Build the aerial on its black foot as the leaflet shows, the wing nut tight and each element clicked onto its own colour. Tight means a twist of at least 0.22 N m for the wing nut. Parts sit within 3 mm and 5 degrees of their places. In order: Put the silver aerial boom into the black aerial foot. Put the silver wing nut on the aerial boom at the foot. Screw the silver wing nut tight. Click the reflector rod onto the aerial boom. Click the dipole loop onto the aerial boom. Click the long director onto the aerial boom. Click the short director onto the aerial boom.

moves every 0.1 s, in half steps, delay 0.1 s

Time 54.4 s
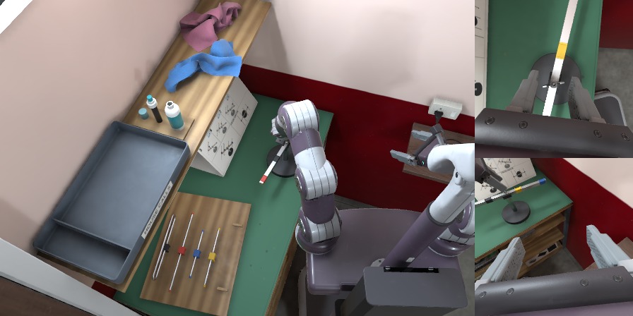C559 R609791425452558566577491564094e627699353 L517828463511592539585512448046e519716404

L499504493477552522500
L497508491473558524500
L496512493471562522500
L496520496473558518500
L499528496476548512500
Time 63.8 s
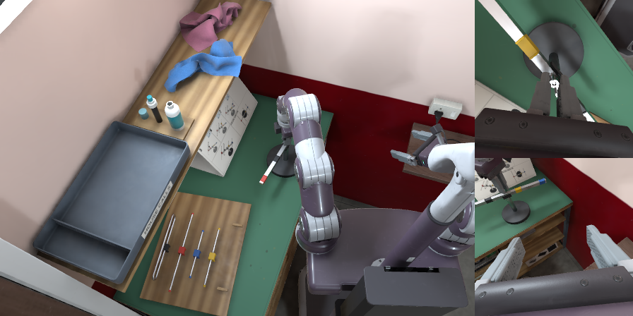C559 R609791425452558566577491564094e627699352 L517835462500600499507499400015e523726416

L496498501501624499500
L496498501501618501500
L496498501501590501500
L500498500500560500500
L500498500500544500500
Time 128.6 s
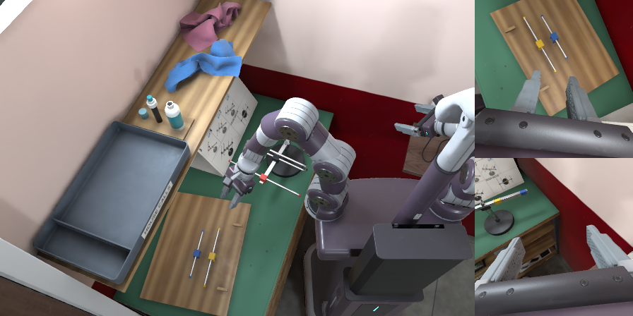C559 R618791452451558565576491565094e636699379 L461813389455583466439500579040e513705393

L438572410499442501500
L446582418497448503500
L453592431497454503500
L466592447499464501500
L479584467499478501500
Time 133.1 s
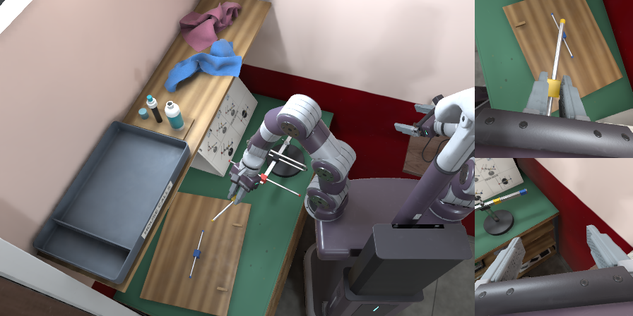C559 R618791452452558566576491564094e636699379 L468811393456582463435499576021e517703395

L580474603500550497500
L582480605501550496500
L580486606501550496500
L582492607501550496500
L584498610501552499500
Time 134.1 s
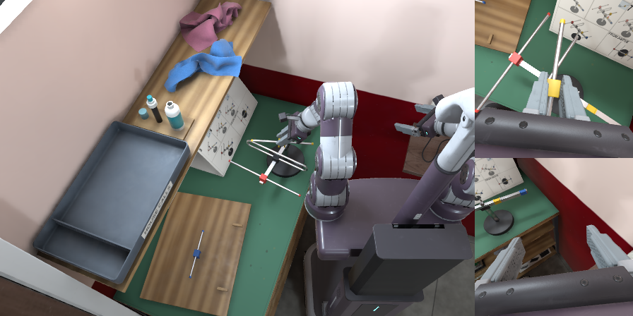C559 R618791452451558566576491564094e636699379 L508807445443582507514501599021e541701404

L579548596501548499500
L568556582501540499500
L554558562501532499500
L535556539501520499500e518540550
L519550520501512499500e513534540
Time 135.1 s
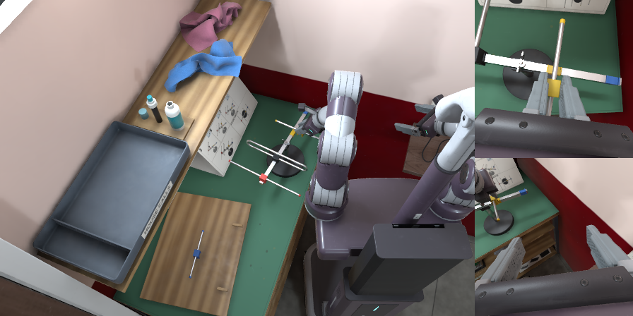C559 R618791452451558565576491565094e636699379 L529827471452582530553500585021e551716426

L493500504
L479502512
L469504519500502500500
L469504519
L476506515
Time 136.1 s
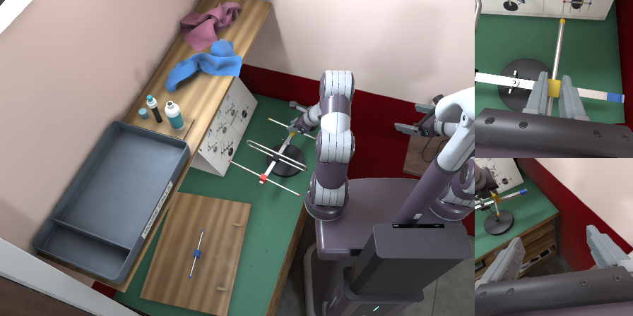C559 R618791452451558565576491565094e636699379 L522830476452582530554500584021e547719430

hold
hold
hold
L500498497
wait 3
L500500497
hold
L497502497
L499506499
L499510499
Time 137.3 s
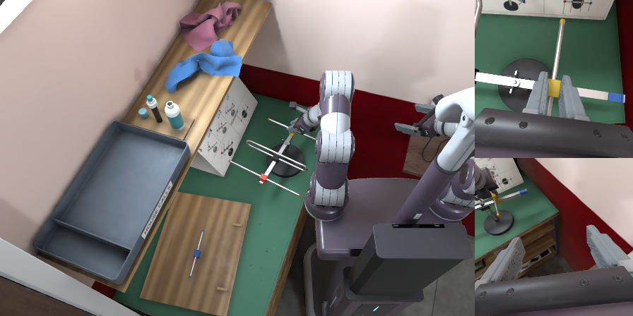C559 R618791452451558565576491565094e636699379 L522831475452582530554500584021e547719430

L500512497
L500510497
L501510499
L500510497
L499512496
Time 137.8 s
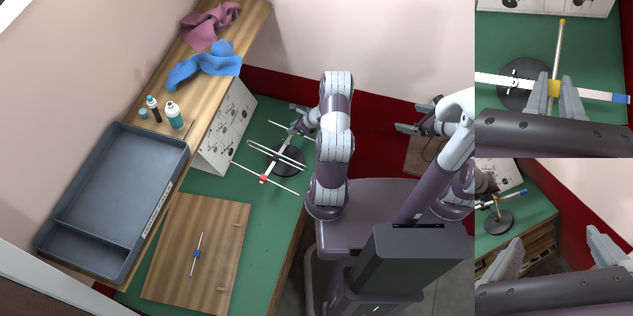C559 R618791452451558565576491565094e636699379 L522834475452582531554500584021e547722432

L499516496
hold
hold
L499506496
L499498496
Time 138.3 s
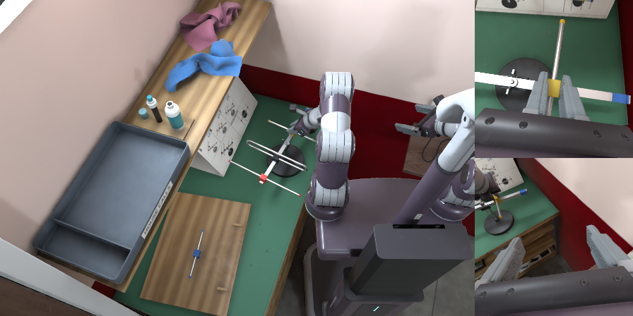C559 R618791452451558565576491565094e636699380 L522834475451582531554500584021e547722432

L499496496
hold
hold
L500498497500500500500
hold
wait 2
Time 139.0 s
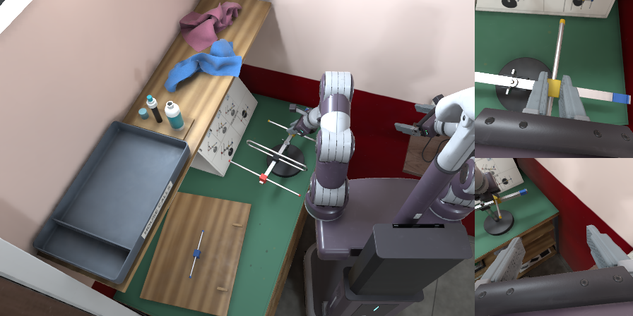C559 R618791452451558565576491565094e636699379 L522834475452582531554500584021e547722432

L500498497500500500519
hold
hold
L500498497
L499490493
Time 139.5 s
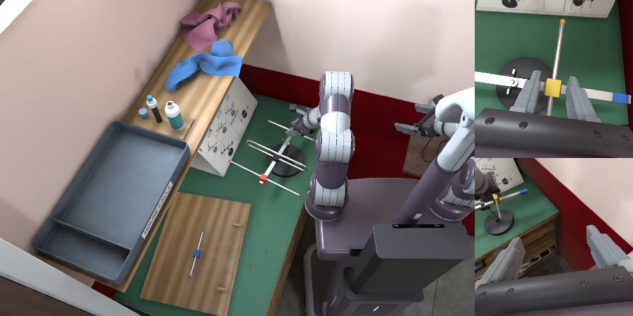C559 R618791452451558565576491565094e636699379 L522834475452582531554500584040e547722432

L496472482500498500500
L489452469500496500500
L477438453500492500500
L460434438500484500500
L436444425500474500500
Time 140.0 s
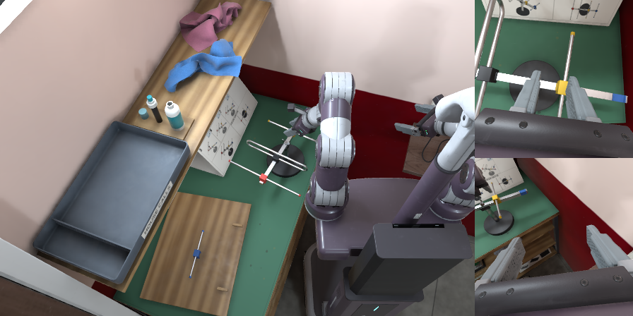C559 R618791452451558565576491565094e636699379 L519823468451582529550500586040e545714424

L415462418500464500500
L401486415499456501500
L395504415499454501500
L395518418499452501500
L398526418499452501500
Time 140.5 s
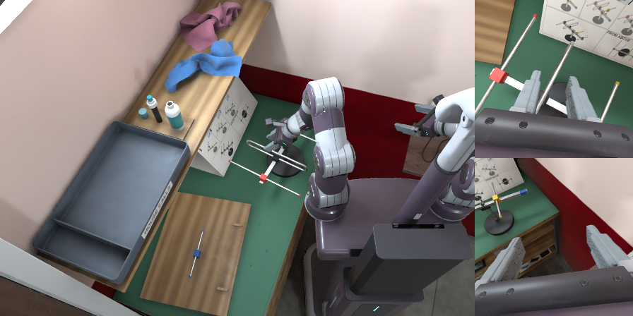C559 R618791452451558565576491565094e636699379 L498818449445582514523499597040e535707413

L402532416499452501500
L404536415499452501500
L408538414499450501500
L411540411497450503500
L415542409499450504500
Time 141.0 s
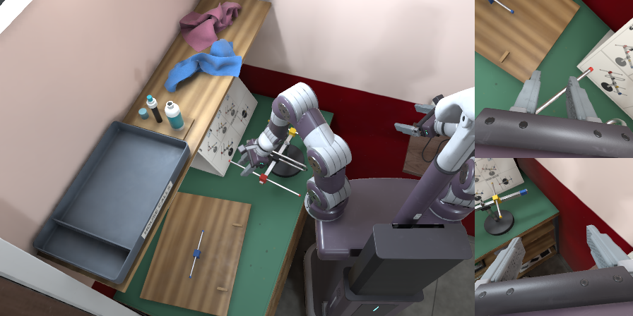C559 R618791452451558565576491565094e636699379 L471828426446583486476500597040e518714414

L420544408500452503500
L424544404500452503500
L427544401499450501500
L432544401499450501500
L437546397499450501500
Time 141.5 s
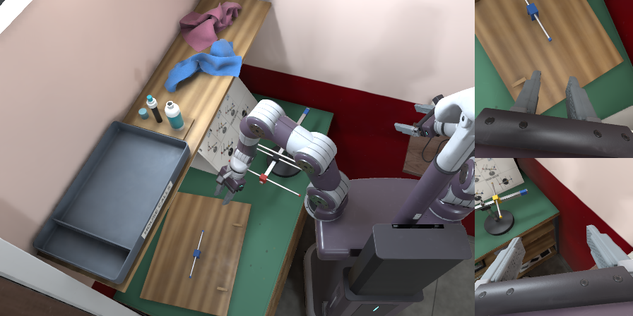C559 R618791452451558565576491565094e636699379 L450840402456582464437500577040e497725411

L441544396500450503500
L445542394500448503500
L448536394499448501500
L451528403499454501500
L456518417499462501500
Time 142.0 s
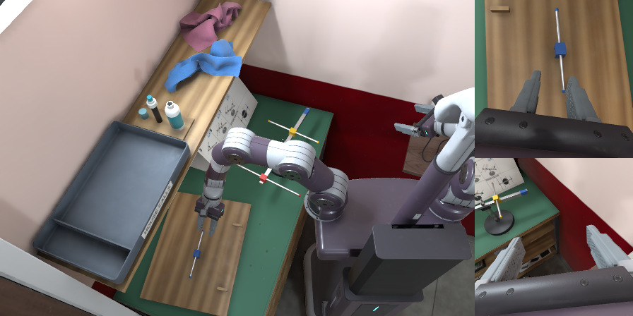C559 R618791452451558565576491565094e636699379 L435851375477582448409501541040e478739399

L461508437500472503500
L463496458500482503500
L469490477499490501500
L485492490
hold
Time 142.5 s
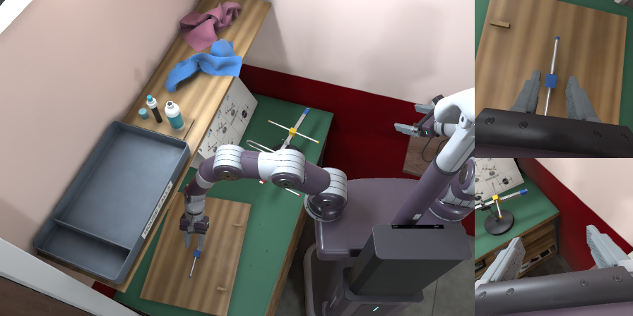C559 R618791452451558565576491565094e637699380 L426852363487582444403500523040e470746390

hold
hold
hold
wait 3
L503516492
L503534483
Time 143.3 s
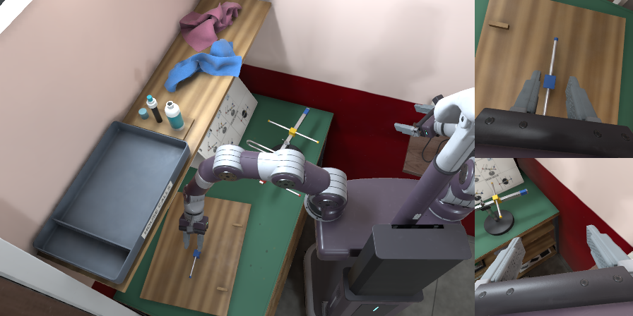C559 R618791452451558565576491565094e636699379 L425852363487582444403500523040e470746390

L503542483
L503538489
L503532494
L503524500
L501512501
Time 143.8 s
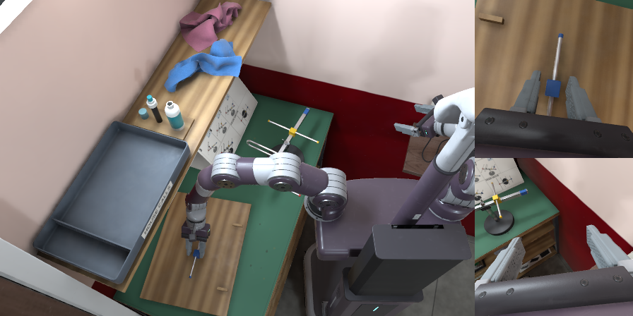C559 R618791452451558565576491565094e636699379 L426862360487582444403500523040e468754388

hold
hold
hold
L503498500500500500460
hold
hold
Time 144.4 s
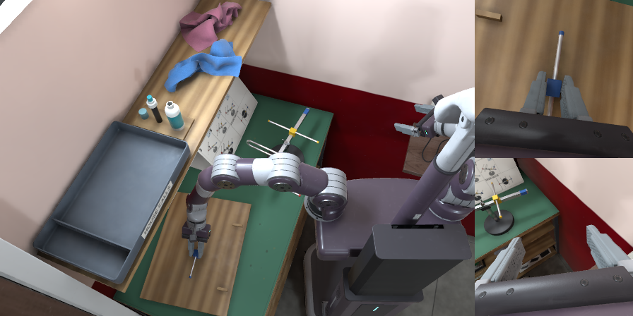C559 R618791452451558565576491565094e636699379 L426864360487582444403500523021e468756388

hold
L507496510500502500500
L519492526500506500500
L529484550500510500500
L531476576500516500500
L528470598500520500500
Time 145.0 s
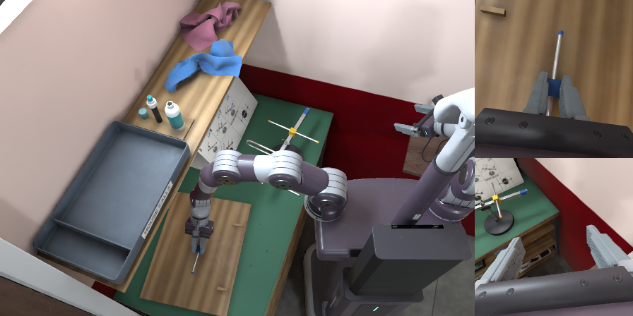C559 R618791451451558566576491564094e636699379 L429862365484582445404500527021e469753392

L525466612501522499500
L525462621501526499500
L523460622501528499500
L525460623500528500500
L523460622501528499500
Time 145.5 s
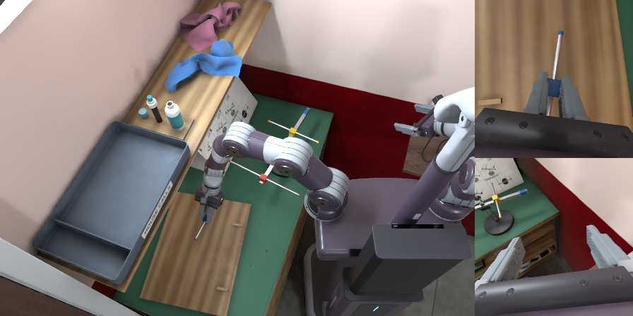C559 R618791452451558565576491564094e636699379 L435853394473582449412500547021e479744410

L525458623501530499500
L525458623501532499500
L528458624500532500500
L530458621500532500500
L535456622501534499500
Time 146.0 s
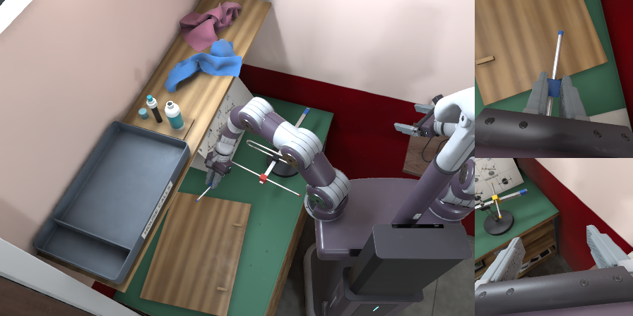C559 R618791452451558565576491564094e636699379 L442843425460582458428500569021e492737425

L539456621501536499500
L545456618503538500500
L548456615503540500500
L553454615500540500500
L559454613500542500500
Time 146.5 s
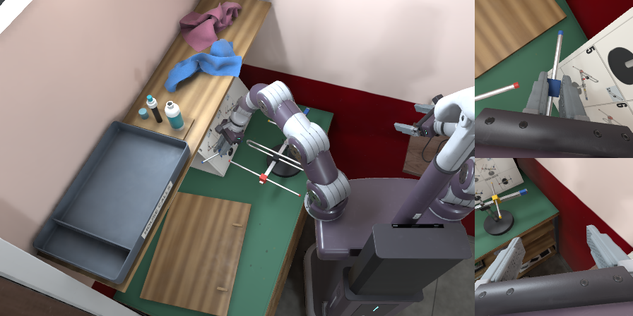C559 R618791452451558565576491564094e636699379 L452833456449582474454500589021e506732434

L569456609501544499500
L577456600501546499500
L589458592501548499500
L599460582501550499500
L608466568500550500500
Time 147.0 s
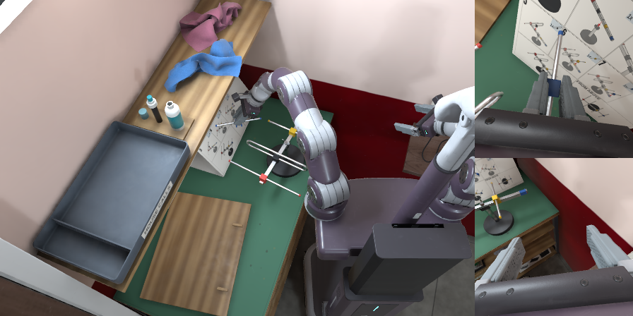C559 R618791452451558565576491564094e636699379 L470822484443582495492500600021e520727438

L616472554500550500500
L624482539501548499500
L631492523501544499500
Re501500499 L633504508500536497500e561480491
L630512499500530497500
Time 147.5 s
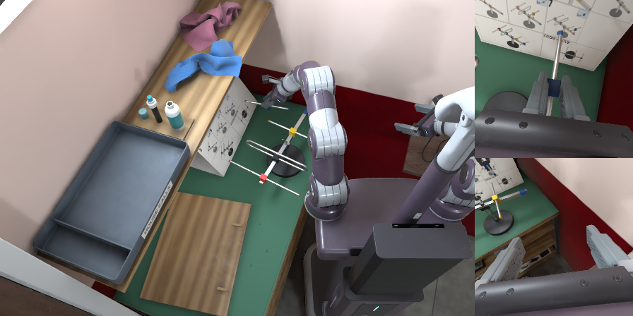C559 R618791452451558565576491565094e636699379 L501816497446582520534500594021e536721436

L627524494499524499500
L623530492499518499500
L610532493500512497500
L591530496500508497500
L571526496
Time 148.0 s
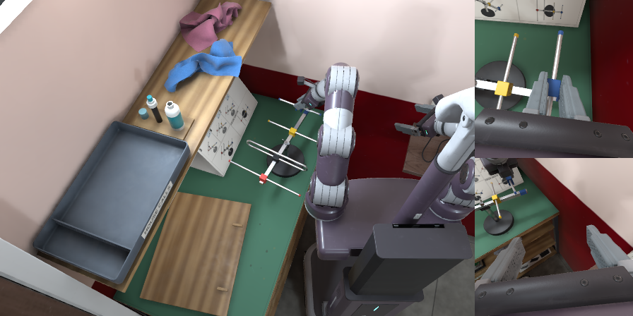C559 R618791452451558565576491565094e636699379 L533822496451582529551500586021e552721435

L555520497500502500500
L535514496
hold
L504500499
hold
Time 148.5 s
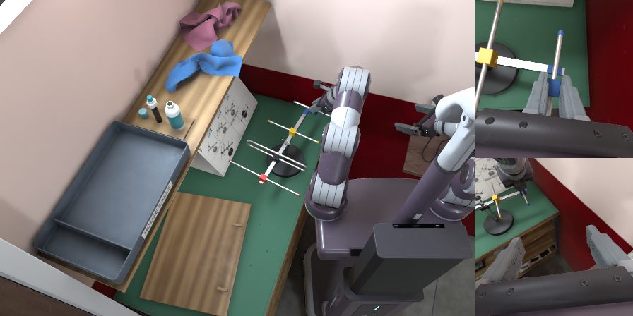C559 R618791452451558565576491565094e636699379 L545827496451582530553500585021e560725437

L499498499
hold
hold
L497498497
L496498496
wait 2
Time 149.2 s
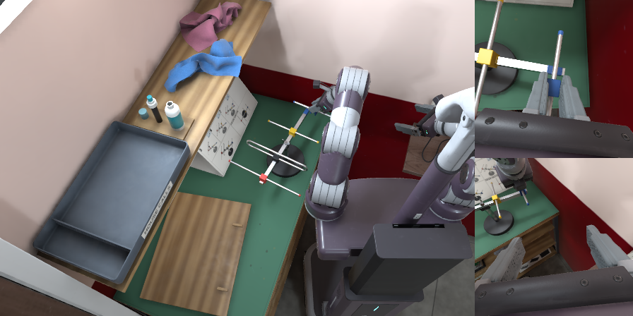C559 R618791452451558565576491565094e636699379 L545827496451582530553500585021e560725437

hold
L487500507
L473502518
L467504521
L473504518
L481506512
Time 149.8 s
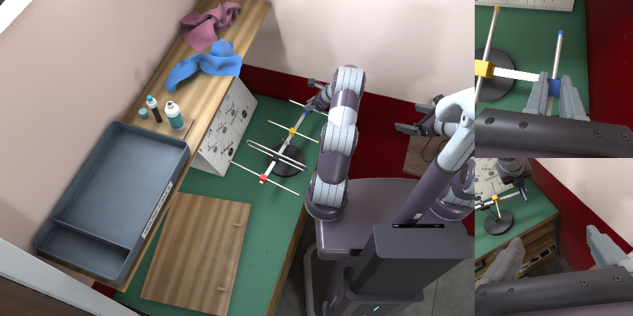C559 R618791452451558565576491565094e636699379 L540828499452582530553500585021e557727439

L489510505
L494508500
L499502499
hold
hold
hold
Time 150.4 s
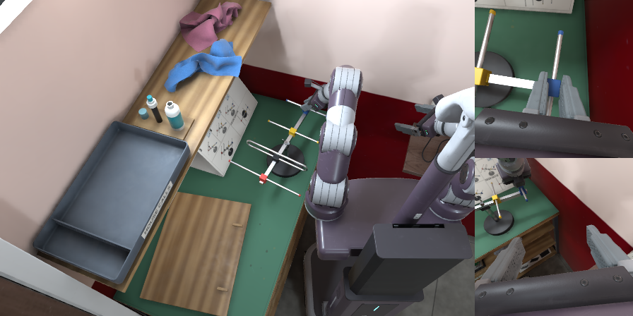C559 R618791452451558565576491565094e636699379 L538830501451582530553500585021e556728440

hold
L499502499
L499508499
L500510497
L500510497
L500510497
L500510497499502499500
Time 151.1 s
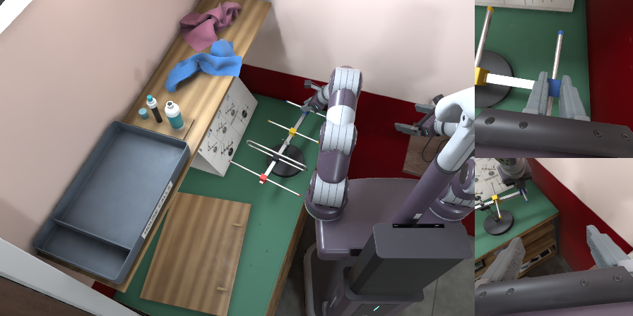C559 R618791452451558565576491565094e636699379 L538832501451582530553500585021e556730441

L500510497
L499510499
L500514497
L499516499
L499516499499500499500
